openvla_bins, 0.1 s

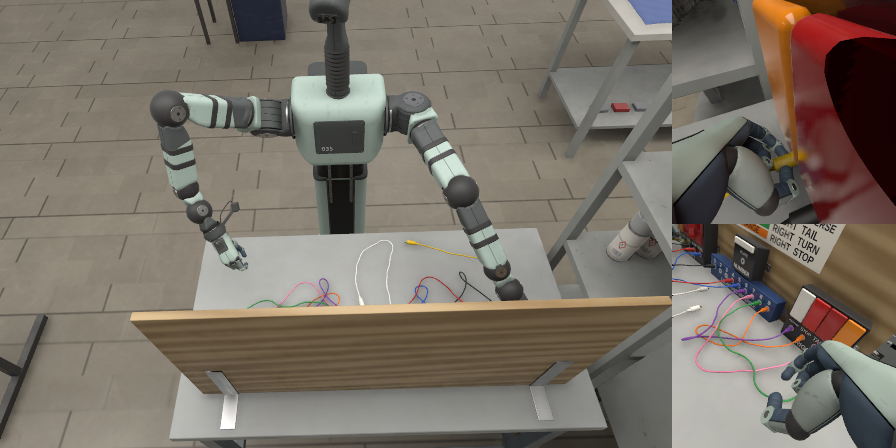R -265 110 1290, 43 43 79, 28 77 -57, 10, tips 14 23 91, 14 55 92, 5 37 62, -8 34 55. L 544 351 1223, -9 95 28, -98 -3 -21, 1, tips 10 -30 89, 15 -50 91, 5 -38 53, -9 -36 46. Base. Camera 1247, -3 -59 -81

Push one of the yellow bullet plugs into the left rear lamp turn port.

128 128 128 128 128 128 33 128 128 128 128 128 128 128 128 128 128 128 128 130 126 130 128 128 128 0 127 132 131 127 124 131 128 128 130 128 129 130 128 128 128
